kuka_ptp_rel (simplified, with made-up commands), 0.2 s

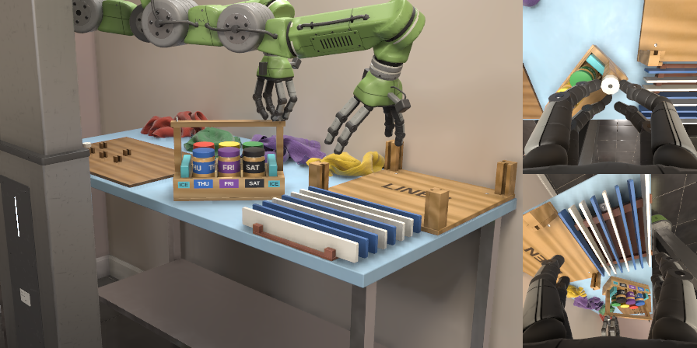R joints 70 15 61 24 128 154 -113, 291 -607 223, 11 33 -94, -95 31 0, 126, tips 18 -74 147, 18 74 147, -18 74 147, -18 -74 147. L joints -52 24 46 31 135 126 -84, 415 -238 209, 0 0 -100, -3 -100 0, 22, tips 19 19 147, 18 -19 147, -18 -15 145, -18 15 145. Torso joints 848. Base. Camera -818 -1402 532, 69 67 -27, 70 -71 0

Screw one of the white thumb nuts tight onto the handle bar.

L: PTP_REL {A1 0.60, A2 -1.69, A3 3.79, A4 -2.87, A5 0.78, A6 -1.24, A7 -22.31}
L: GRIP(7.3)
L: SET_thumb({thumb_x 0.1, thumb_y 1.2, thumb_z 0.2})
L: SET_middle({middle_x 0.0, middle_y -1.1, middle_z 0.3})
L: SET_ring({ring_x 0.0, ring_y 1.1, ring_z 0.3})
